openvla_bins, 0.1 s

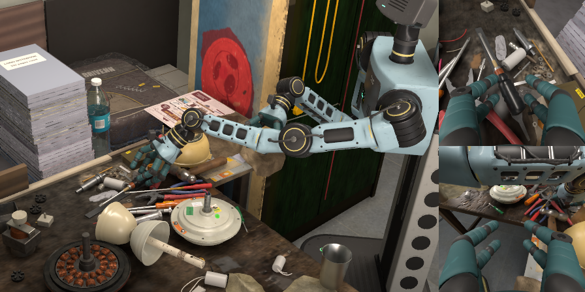R 110 -7 1980, -49 77 -41, -86 -33 40, 39, tips 19 -28 131, 19 27 131, -19 27 131, -19 -27 131. L -224 79 1952, -71 68 15, -41 -59 70, 42, tips 19 29 131, 19 -29 131, -19 -29 130, -19 29 131. Camera 1172, 7 -84 -54

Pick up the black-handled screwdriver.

128 128 128 128 128 128 91 128 128 128 128 128 128 128 128 128 128 128 128 128 128 128 128 128 128 74 128 128 128 128 128 128 128 129 128 128 128 128
